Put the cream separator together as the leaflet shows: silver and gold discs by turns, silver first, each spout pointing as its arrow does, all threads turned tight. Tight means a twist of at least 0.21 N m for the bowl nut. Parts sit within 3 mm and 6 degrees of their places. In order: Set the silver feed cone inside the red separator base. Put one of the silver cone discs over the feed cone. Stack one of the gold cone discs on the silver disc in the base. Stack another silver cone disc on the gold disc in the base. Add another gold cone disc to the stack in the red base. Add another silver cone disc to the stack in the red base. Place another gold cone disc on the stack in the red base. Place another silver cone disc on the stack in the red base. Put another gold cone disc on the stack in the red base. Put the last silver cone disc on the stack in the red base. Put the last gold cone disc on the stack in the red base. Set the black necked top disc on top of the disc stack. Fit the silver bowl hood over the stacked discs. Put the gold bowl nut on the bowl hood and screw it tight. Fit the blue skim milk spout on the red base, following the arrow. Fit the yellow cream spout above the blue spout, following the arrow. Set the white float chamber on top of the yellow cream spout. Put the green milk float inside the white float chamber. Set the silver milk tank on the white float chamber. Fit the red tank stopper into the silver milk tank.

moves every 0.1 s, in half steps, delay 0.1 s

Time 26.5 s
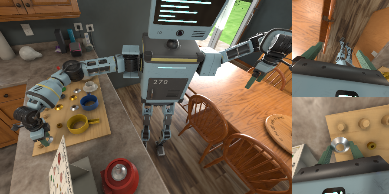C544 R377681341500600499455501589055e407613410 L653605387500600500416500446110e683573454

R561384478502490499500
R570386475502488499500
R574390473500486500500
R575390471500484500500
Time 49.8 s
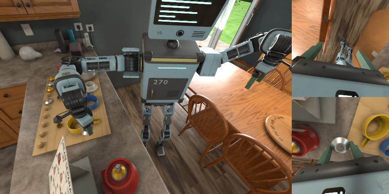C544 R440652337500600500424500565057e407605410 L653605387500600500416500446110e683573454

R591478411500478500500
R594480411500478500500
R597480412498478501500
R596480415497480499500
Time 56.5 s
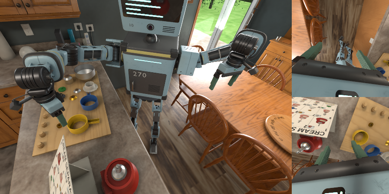C544 R415624334501600500421501561068e407586409 L603605379500600500405500468110e650572435

B497494492
hold
R505500497
hold
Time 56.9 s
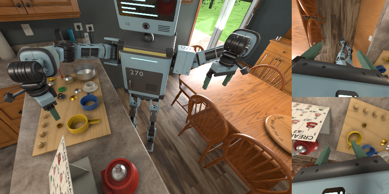C544 R408624340501600500423501564068e402586414 L597605378500600500404500471110e645572433

hold
hold
hold
hold
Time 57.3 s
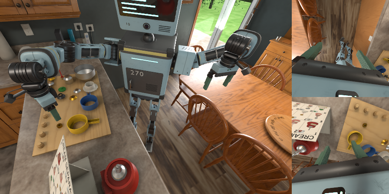C544 R408624340500600500423500564068e402586414 L598605378500600500404500471110e646573433

R502496499
R498480501
R496462506
R482462527500504500500
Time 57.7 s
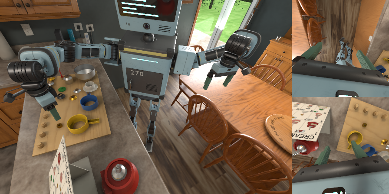C544 R408623340500600500423500564068e402585414 L598605378500600500404500471110e646573433

R465474550500508500500
R442498575500512500500
R429518595500516500500
R422532603502520499500
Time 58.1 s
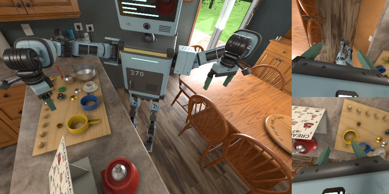C544 R401617350500600499426500568068e393583423 L598605378500600500404500471110e646573433

R423538605502522499500
R423544605502524499500
R423544605500526500503
R424542602500528500500
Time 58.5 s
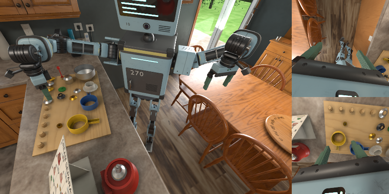C544 R385625373500600500439500579068e376591446 L598605378500600500404500471110e646573433

R424542602502528499500
R423542605502530499500
R423544605502530499500
R424542602500530500500
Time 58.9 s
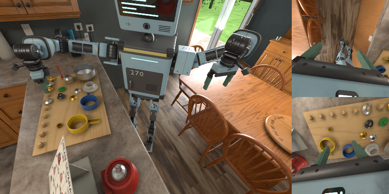C544 R369635396500600499457501590071e368601469 L598605378500600500404500471110e646573433

R424542602500530500500
R424542602502532499500
R424542602502532499500
R424544602500532500500e516546575
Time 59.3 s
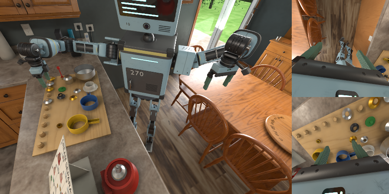C544 R353644419500600499479501598071e368611490 L598605378500600500404500471110e646573433

R424544602501530502500e519546569 Le500500500
R425544604501530502500e521530563
R426540601500528500500e522506561
R425548604502528499500e522502552
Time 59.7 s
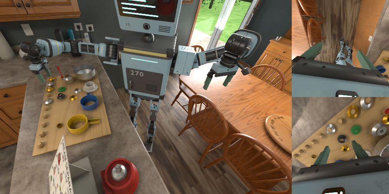C544 R337653441500600499503501600071e373620506 L598604378500600500404500471110e646572434

R424544602501528502500
R421538601499526503500
R424540602500522500500
R425546604500520500500e505506509
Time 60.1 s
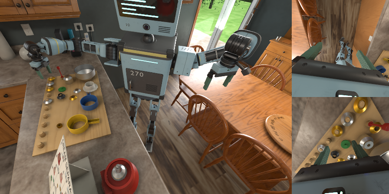C544 R321662464500600499523501597071e377621515 L598605378500600500404500471110e646573433

R427552598501520502500e499508498
R435558587501516502500e495504489
R445562573501512502500e490500480
R464556543501506502500e492506480
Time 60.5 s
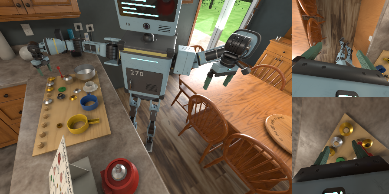C544 R307674486501600499537500593071e377621515 L598605378500600500404500471110e646573433

R483544515
R496526500501500502500
R499512498
hold
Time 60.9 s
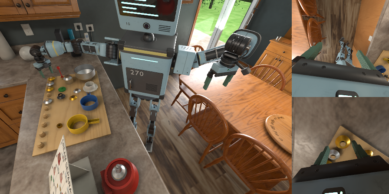C544 R302683492500600500540500592071e376623512 L598605378500600500404500471110e646572434

hold
hold
R508514503
R517526507
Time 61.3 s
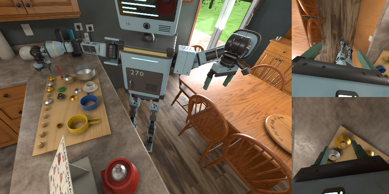C544 R302684492500600500540500592071e376623512 L598605378500600500404500471110e646572434

R514532506
R506532504
R502530499
R500522500
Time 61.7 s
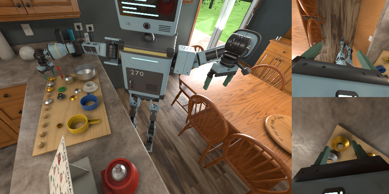C544 R305690493500600500540500592071e377625514 L598605378500600500404500471110e646572434

R500512500
R500504500
R500500500
hold
hold
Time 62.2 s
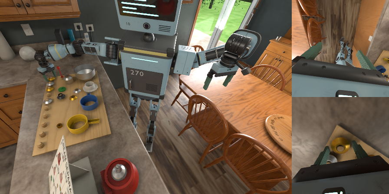C544 R305693493500600500540500592071e377625514 L598605378500600500404500471110e646572434

hold
R500500500500500500481
hold
hold
hold
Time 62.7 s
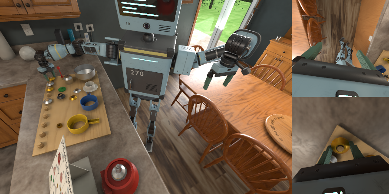C544 R305693493500600500540500592055e377625514 L598605378500600500404500471110e646572434

R500490500
R500472500
R500446500e505492509
R502420499e503488510
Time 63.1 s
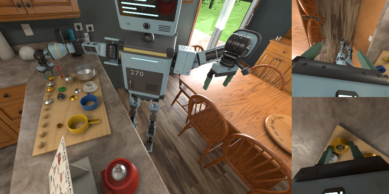C544 R305689493500600500540500592055e377624514 L598605378500600500404500471110e646572434

R502402499e501480506
R503394501e496476502
R503396501
R500396500
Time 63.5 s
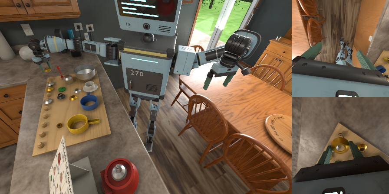C544 R305667493499600500540500592055e378621516 L598605378500600500404500471110e646573433

R500412500
R501436497
R500464500e495478494
R500486500
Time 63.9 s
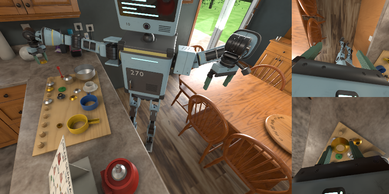C544 R305650493499600500540500592055e376615514 L598605378500600500404500471110e646573433

hold
hold
R499500498499500498500
hold
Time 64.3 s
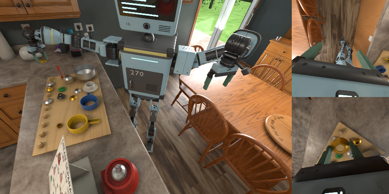C544 R305649493500600500540500592055e376613514 L598605378500600500404500471110e646572433

R500500500
B502502500
B508508499
B516516498
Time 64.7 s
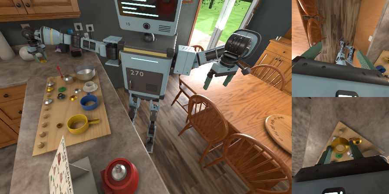C544 R305649493500600500540500592055e376613513 L598605378500600500404500471110e646572433

B524523498
B529528497
B531531497
B530530497
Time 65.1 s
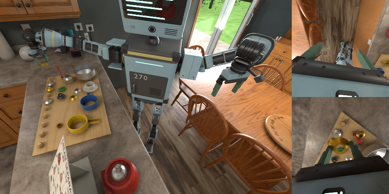C544 R313649481500600500541500591055e383613503 L605605364500600500404500472110e652572421

B526525497
B519519498
B511511499
hold
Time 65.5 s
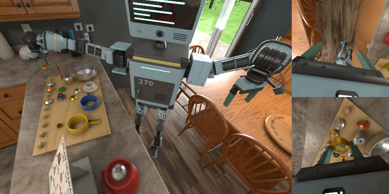C544 R322649470500600500541500591055e392613491 L613605350500600501404500473110e661573407

hold
hold
hold
hold
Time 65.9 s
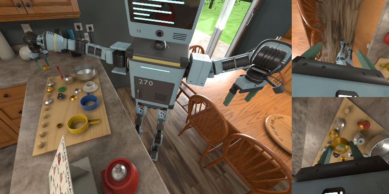C544 R321650471500600500541500591055e393613490 L612605351500600500404500473110e661572406

hold
hold
hold
R502482499
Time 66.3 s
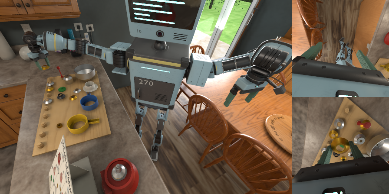C544 R321649471500600500541500591055e393613490 L613605351500600500404500473110e661573405

R507462492e496478497
R524454472500496500500e505468509
R542458449500492500500e513464520
R560468424500488500500e515460524
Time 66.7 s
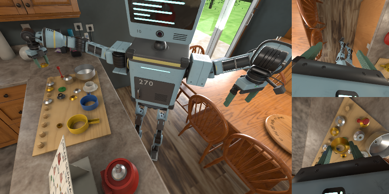C544 R325642466500600500540500592055e393609490 L613605351500600500404500473110e661573405

R576482407499484498500e519452524
R584494401499480498500e511462512
R587498397499478498500
R586500400497476499500
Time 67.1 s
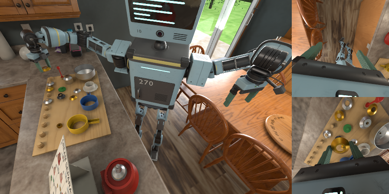C544 R340638446500600501527499596055e397600495 L613605351500600500404500473110e661572405

R586502400499476498500
R586502400499474498500
R586500400499472498500
R587500402499470498500e474522448
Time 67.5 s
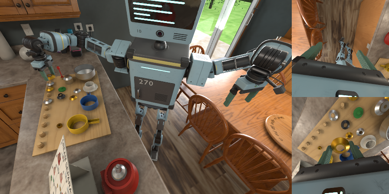C544 R358638424500600501509499600055e394601491 L613605351500600500404500473110e661572406

R589502402499470498500e471528439
R588500403499470498500
R588500403500470500500
R588504405500468500500
